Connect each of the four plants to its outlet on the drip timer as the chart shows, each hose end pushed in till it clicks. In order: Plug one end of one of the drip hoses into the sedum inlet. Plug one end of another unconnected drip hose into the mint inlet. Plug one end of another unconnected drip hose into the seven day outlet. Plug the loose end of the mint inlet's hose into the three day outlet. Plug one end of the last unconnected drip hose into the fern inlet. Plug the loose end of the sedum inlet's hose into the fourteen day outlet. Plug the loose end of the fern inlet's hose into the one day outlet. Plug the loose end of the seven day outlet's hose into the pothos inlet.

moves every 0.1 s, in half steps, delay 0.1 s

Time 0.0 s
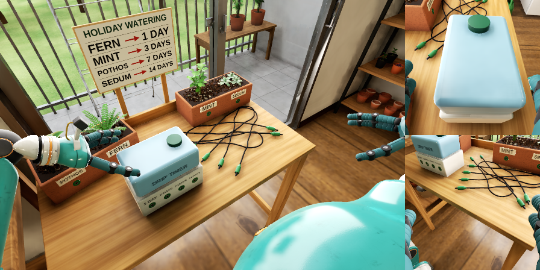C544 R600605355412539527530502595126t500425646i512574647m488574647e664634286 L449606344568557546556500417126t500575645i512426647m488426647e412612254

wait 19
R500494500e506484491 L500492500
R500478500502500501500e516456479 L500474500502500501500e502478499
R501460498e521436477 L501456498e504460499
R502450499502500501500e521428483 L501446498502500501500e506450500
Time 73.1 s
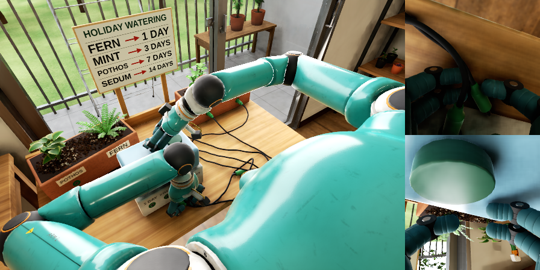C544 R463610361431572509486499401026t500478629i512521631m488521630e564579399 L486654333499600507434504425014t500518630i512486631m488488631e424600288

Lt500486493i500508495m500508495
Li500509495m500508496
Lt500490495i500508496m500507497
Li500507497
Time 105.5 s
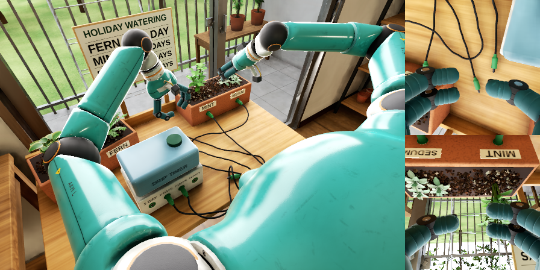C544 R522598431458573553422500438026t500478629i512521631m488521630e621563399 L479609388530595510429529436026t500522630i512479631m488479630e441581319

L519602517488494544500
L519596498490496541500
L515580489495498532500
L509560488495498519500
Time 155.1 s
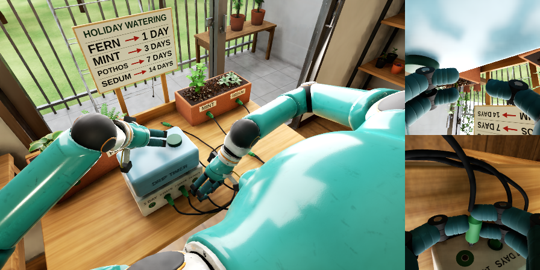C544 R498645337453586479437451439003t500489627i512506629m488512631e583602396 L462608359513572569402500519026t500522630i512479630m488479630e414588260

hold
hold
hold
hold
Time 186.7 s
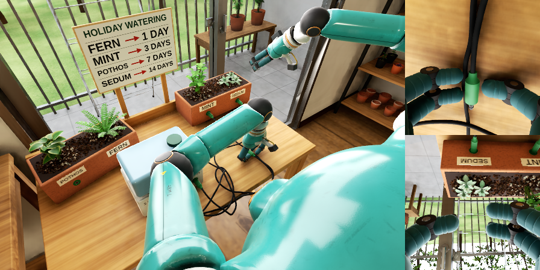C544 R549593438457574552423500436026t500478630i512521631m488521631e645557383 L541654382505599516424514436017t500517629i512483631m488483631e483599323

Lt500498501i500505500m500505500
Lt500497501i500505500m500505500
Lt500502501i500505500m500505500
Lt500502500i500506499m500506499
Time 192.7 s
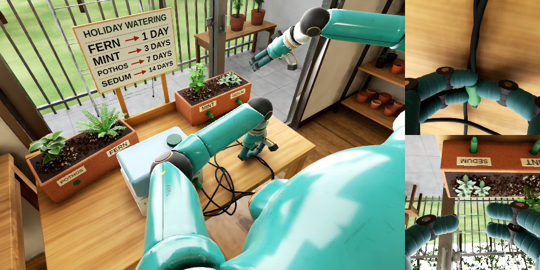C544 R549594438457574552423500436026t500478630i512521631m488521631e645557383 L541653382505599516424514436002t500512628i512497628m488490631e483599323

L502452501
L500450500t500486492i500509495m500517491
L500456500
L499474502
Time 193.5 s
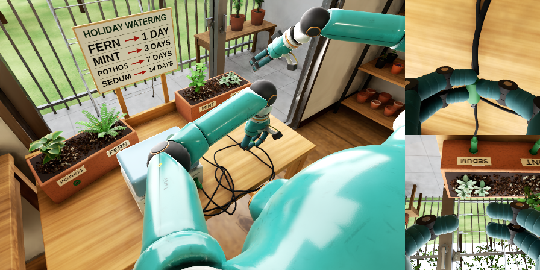C544 R549593438457574552423500436026t500478630i512521631m488521631e645557383 L542641382505599516424514436002t500512629i512496630m488490633e482593325

hold
L481518489495508506500
L462536477489514512500
L460544476488518514500
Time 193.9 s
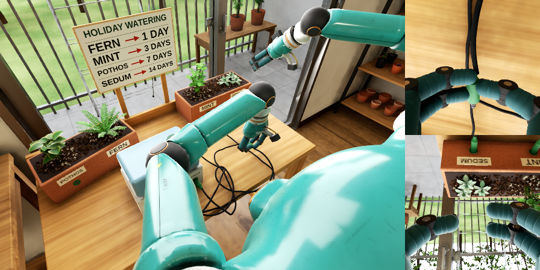C544 R549593438457574552423500436026t500478630i512521631m488521631e645557383 L539643380502599513422510439002t500512629i512496630m488490633e481594325

L473544482488518514500
L487538491492510509500
L495528496
L498516499
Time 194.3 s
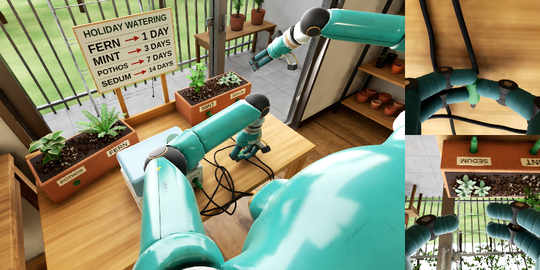C544 R549593438457574552423500436026t500478630i512521631m488521631e645557383 L534651377496600507416500446002t500512630i512496630m488490633e480596323

hold
hold
hold
hold
Li500512492m500517489
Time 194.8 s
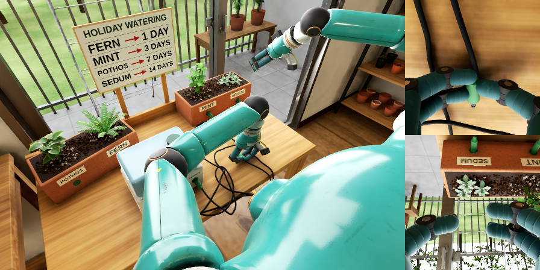C544 R549593438457574552423500436026t500478630i512521631m488521631e645557383 L533653377496600507416500446003t500512630i512496630m488490633e480597323

Lt500489492i500505495m500512492
Lt500500498i500493499m500499496
Lt500508500i500488500m500490498
Lt500510500i500487500m500489498
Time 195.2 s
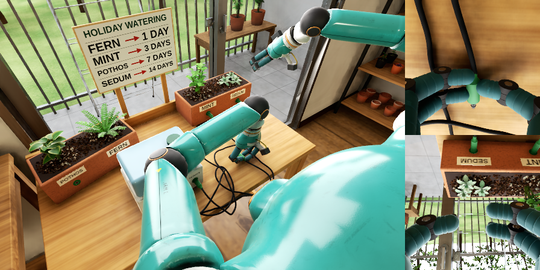C544 R549593438457574552423500436026t500478630i512521631m488521631e645557383 L533653377496600507416500446006t500513629i512492630m488489631e480597323

Lt500511501i500485501m500489500
Lt500505500i500492501m500495500
Lt500501500i500497500
hold
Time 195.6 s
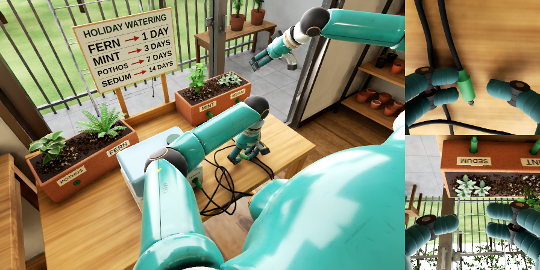C544 R549593438457574552423500436026t500478630i512521631m488521631e645557383 L533653377496600507416500446028t500523629i512478631m488478630e480597323

Li500501500
hold
hold
hold
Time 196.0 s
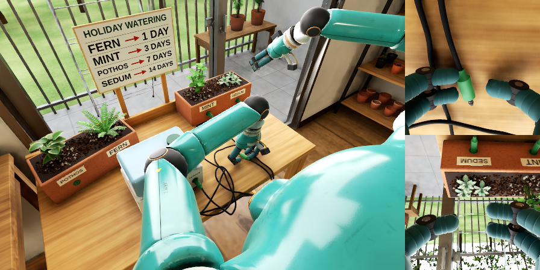C544 R549593438457574552423500436026t500478630i512521631m488521631e645557383 L533653377496600507416500446027t500522629i512479630m488478630e480597323

hold
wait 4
L503508503500484500500t500495500i500505500m500505500
L506516505500470500500
L506512502500476500500i500505500m500505500
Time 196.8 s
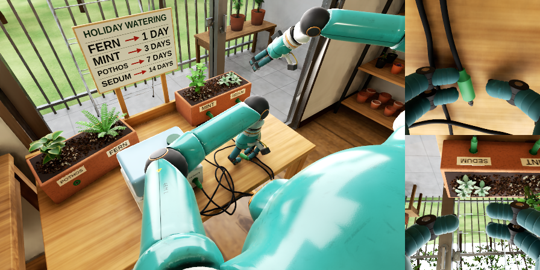C544 R549593438457574552423500436026t500478630i512521631m488521631e645557383 L534654377495600507418500442025t500522629i512480631m488479630e481597323

L502504501t500497500i500504501m500505500
Li500504501m500505500
Lt500498500i500504501m500505500
Lt500497500i500504501m500505500
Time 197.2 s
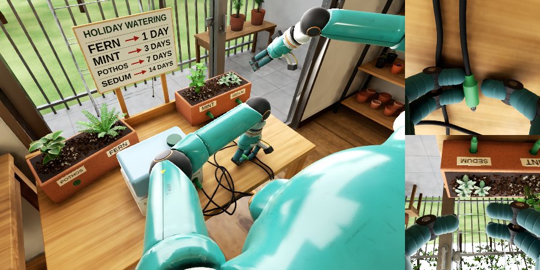C544 R549593438457574552423500436026t500478630i512521631m488521631e645557383 L535655377495600506425500434014t500517629i512485630m488485631e483598323

Lt500496500i500504501m500505500
Lt500501500i500504501m500502500
Li500505501m500499500
Li500505500m500499499
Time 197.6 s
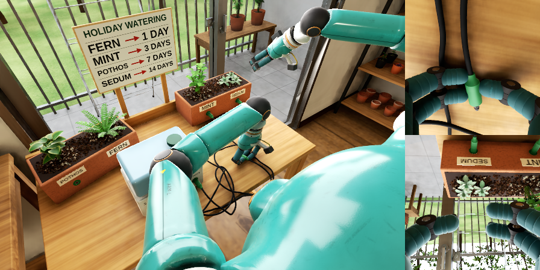C544 R549594438457574552423500436026t500478630i512521631m488521631e645557383 L535655377495600506425501434009t500515630i512488630m488489631e483598323

Lt500499500i500500501m500501499
Lt500493497i500504498m500506497
Lt500487493i500508495m500511495
Lt500483489i500512492m500514492
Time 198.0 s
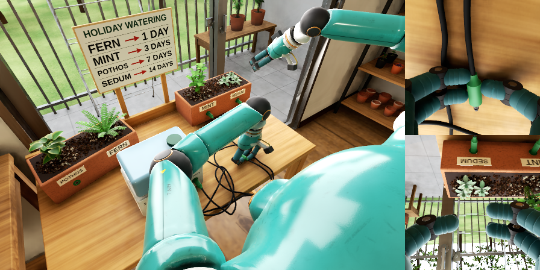C544 R549594438457574552423500436026t500478630i512521631m488521631e645557383 L535655377495600506425501434009t500516629i512490630m488489630e483598323

Lt500485491i500512493
hold
Li500510495m500514493
Lt500486492
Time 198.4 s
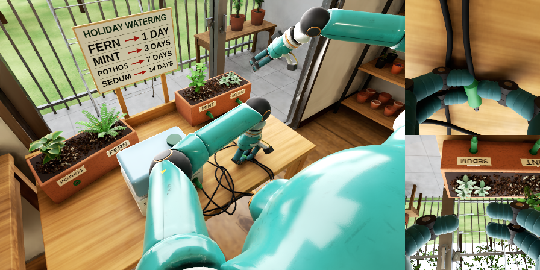C544 R549593438457574552423500436026t500478630i512521631m488521631e645557383 L535655377495600506425500434004t500512628i512494628m488489630e483598323

hold
hold
Li500510495m500516492
hold
hold
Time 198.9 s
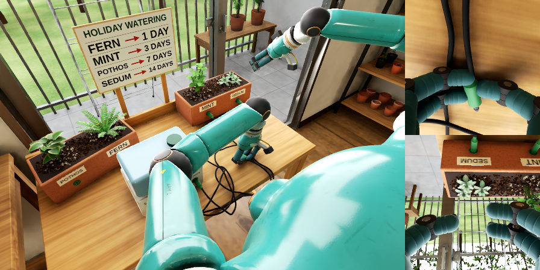C544 R549593438457574552423500436026t500478630i512521631m488521631e645557383 L535655377495600506425500434003t500512628i512494629m488489631e483598323

hold
hold
L497500500
L497478500500500500500
L496448505503500500500
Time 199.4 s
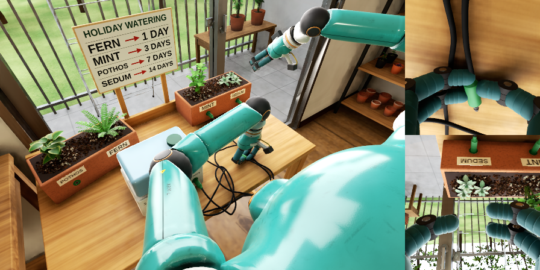C544 R549593438457574552423500436026t500478630i512521631m488521631e645557383 L534655377495600506425500434003t500512628i512494629m488489631e483598323

L492420512513502501500t500487492i500509495m500515492
L491404519523504504500t500490495i500507497m500513494e474452512
Re498492499 L492400525532506506500t500489494i500508495m500514493e472446510
L491400529539506507500
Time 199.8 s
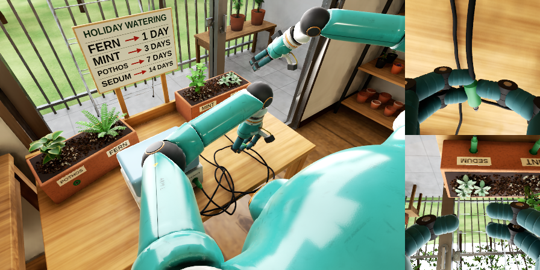C544 R549593438457574552423500436026t500478630i512521631m488521631e645557383 L533639380494599516424506435003t500512628i512494630m488489631e479591325

L489400530539506507500i500507495m500513493
L488404529534506506500
L489418525529504504500
L491438519521502503500t500488493i500508495m500514493
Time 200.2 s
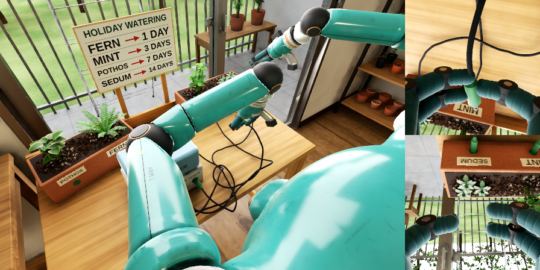C544 R549593438457574552423500436026t500478630i512521631m488521631e645556383 L531617387490590542421519442003t500512629i512494630m488489632e473581326

L496466510t500487492i500509494m500515492
Lt500485491i500511493m500517491
L500500500500500500500t500485490m500517490
hold
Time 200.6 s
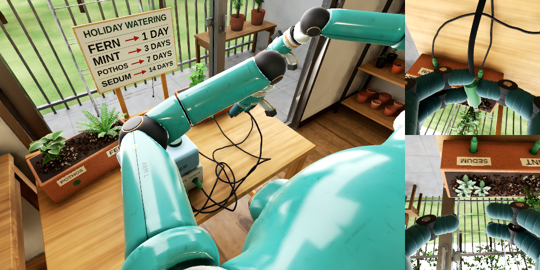C544 R549593438457574552423500436026t500478630i512521631m488521631e645556383 L530609390490586551420523445003t500512629i512494630m488489632e472577326

hold
hold
hold
hold
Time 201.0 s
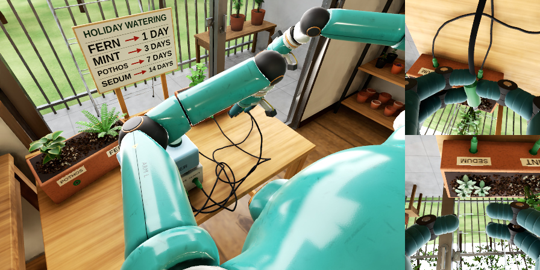C544 R549593438457574552423500436026t500478630i512521631m488521631e645556383 L530609390490586551420523445003t500511628i512495630m488489632e472577326

hold
hold
hold
hold
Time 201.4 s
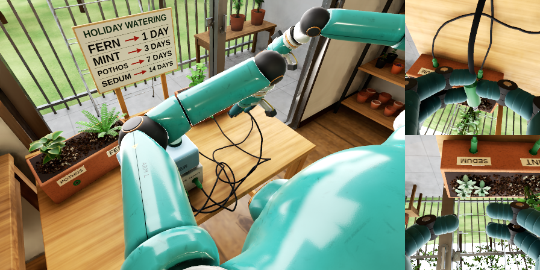C544 R549593438457574552423500436026t500478630i512521631m488521631e645556383 L530609390490586551420523445002t500511628i512495630m488489632e472577326

hold
hold
hold
hold
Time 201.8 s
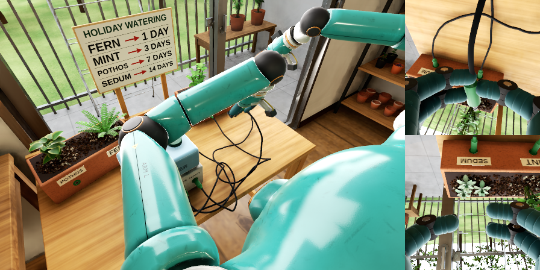C544 R549593438457574552423500436026t500478630i512521631m488521631e645556383 L530609390490586551420523445002t500511628i512496629m488489632e472577326

hold
hold
hold
hold
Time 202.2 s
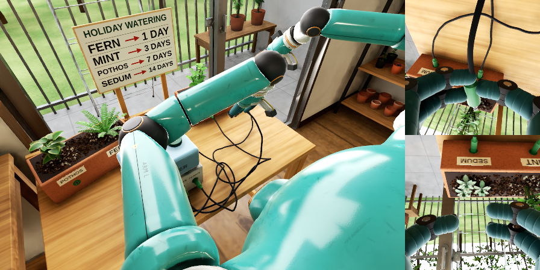C544 R549593438457574552423500436026t500478630i512521631m488521631e645556383 L530609390490586551420523445002t500511628i512496629m488489632e472577326

hold
hold
hold
hold
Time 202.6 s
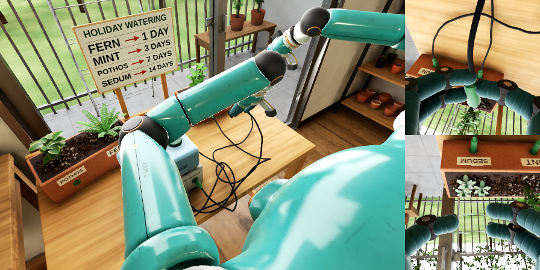C544 R549593438457574552423500436026t500478630i512521631m488521631e645556383 L530609390490586551420523445002t500511628i512496629m488489632e472577326

hold
hold
hold
hold
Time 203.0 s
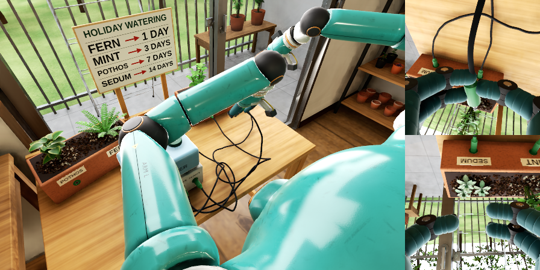C544 R549593438457574552423500436026t500478630i512521631m488521631e645556383 L530609390490586551420523445002t500511628i512496629m488489632e472577326

hold
hold
hold
hold
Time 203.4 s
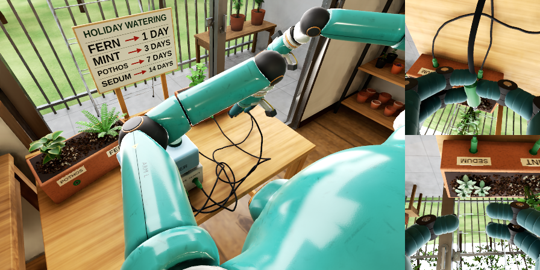C544 R549593438457574552423500436026t500478630i512521631m488521631e645556383 L530609390490586551420523445002t500511628i512496629m488489632e472577326

hold
hold
hold
hold
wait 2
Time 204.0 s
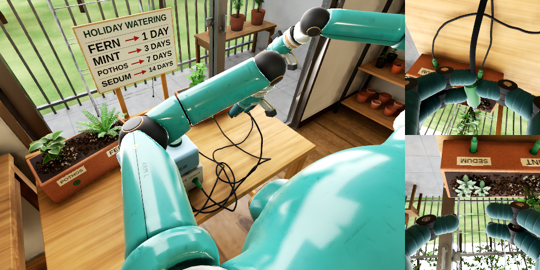C544 R549593438457574552423500436026t500478630i512521631m488521631e645556383 L530609390490586551420523445002t500511628i512496629m488489632e472577326

hold
hold
hold
hold
hold
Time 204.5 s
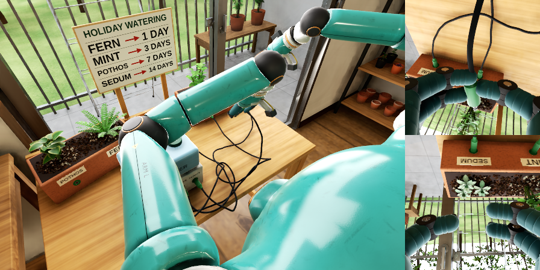C544 R549593438457574552423500436026t500478630i512521631m488521631e645556383 L530609390490586551420523445002t500511628i512496629m488489632e472577326

L496478505504502501500
L492452512509502502500
L490432515513500503500
L487420515514500502500
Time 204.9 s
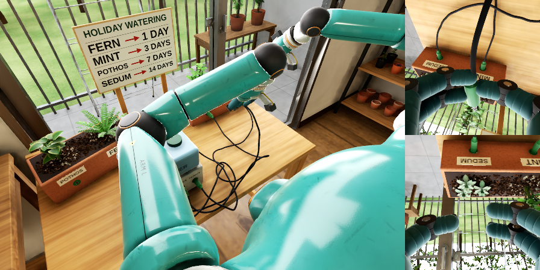C544 R549593438457574552423500436026t500478630i512521631m488521631e645556383 L529602391489583554419524447002t500511628i512496629m488489632e471574326

L483412514514502505500
L481412513514502505500
L482412508513500503500
L479412506510498504500
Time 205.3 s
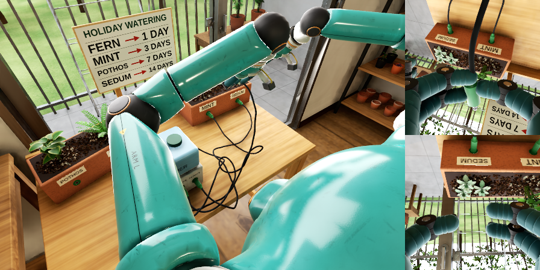C544 R549593438457574552423500436026t500478630i512521631m488521631e645556383 L525583394487577563418527450002t500511628i512496629m488489632e470565326

L479412503509498505500
L479414500509500505500
L482428500509500505500
L486444498507498504500e494462492
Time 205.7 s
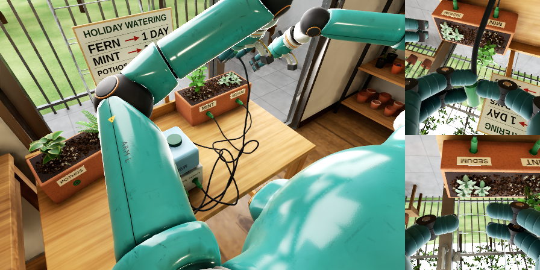C544 R549594438457574552423500436026t500478630i512521631m488521631e645556383 L520564395485571568417528452002t500511628i512496629m488489632e468554325

L491468498
hold
hold
hold
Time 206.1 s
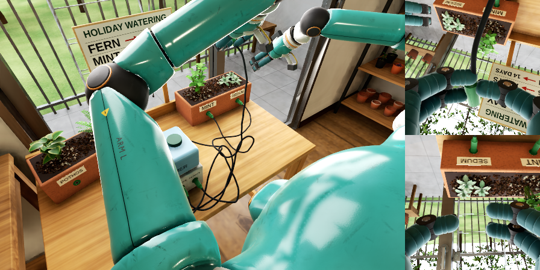C544 R549594438457574552423500436026t500478630i512521631m488521631e645556383 L519558395483570570417528452002t500511628i512496629m488489632e468549324

hold
hold
hold
hold
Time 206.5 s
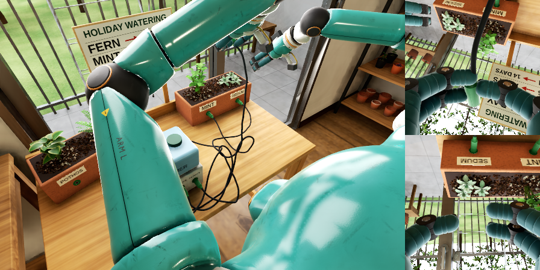C544 R549593438457574552423500436026t500478630i512521631m488521631e645556383 L519558395483570570417528452002t500511628i512496629m488489632e468549324

hold
hold
hold
hold
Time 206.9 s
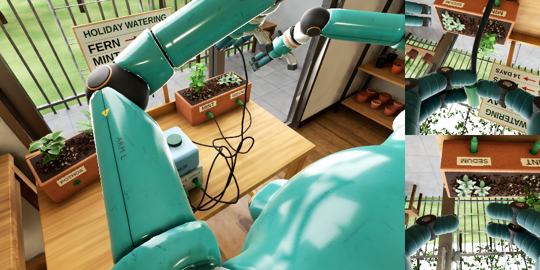C544 R549593438457574552423500436026t500478630i512521631m488521631e645556383 L519558395483570570417528452002t500511628i512496629m488489632e468549324

hold
hold
hold
hold
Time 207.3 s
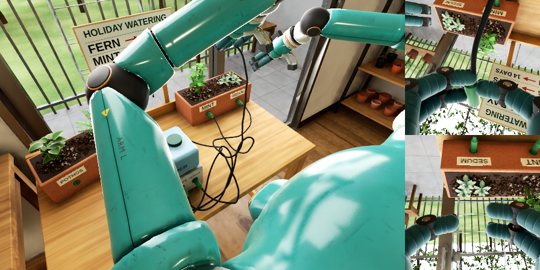C544 R549593438457574552423500436026t500478630i512521631m488521631e645556383 L519558395483570570417528452002t500511628i512496629m488489632e468549324

hold
hold
hold
hold
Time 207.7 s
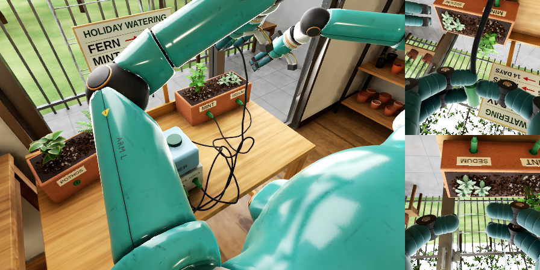C544 R549594438457574552423500436026t500478630i512521631m488521631e645556383 L519558395483570570417528452002t500511628i512497629m488489632e468549324

hold
hold
hold
hold
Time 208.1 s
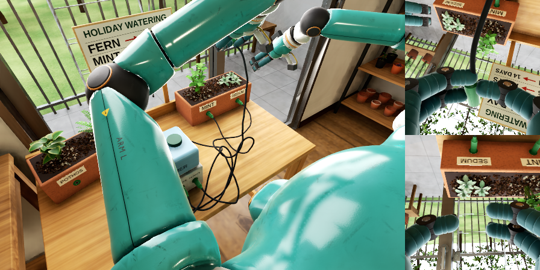C544 R549594438457574552423500436026t500478630i512521631m488521631e645556383 L519558395483570570417528452002t500511628i512497629m488489632e468549324

hold
hold
hold
hold
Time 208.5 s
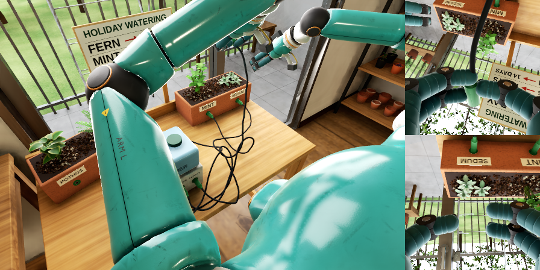C544 R549594438457574552423500436026t500478630i512521631m488521631e645556383 L519558395483570570417528452002t500511628i512497629m488489632e468549324

hold
hold
hold
hold
hold
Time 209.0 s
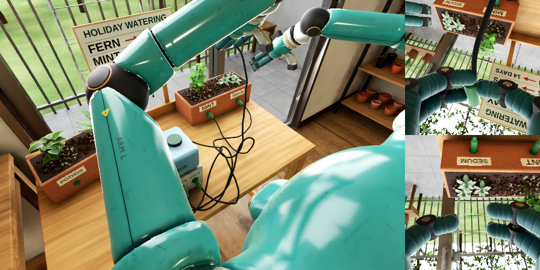C544 R549593438457574552423500436026t500478630i512521631m488521631e645556383 L519558395483570570417528452002t500511628i512497629m488489632e468549324

hold
hold
hold
hold
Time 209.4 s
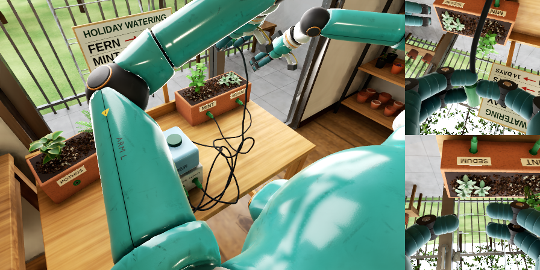C544 R549594438457574552423500436026t500478630i512521631m488521631e645556383 L519558395483570570417528452002t500511628i512497629m488489632e468549324

hold
hold
hold
hold
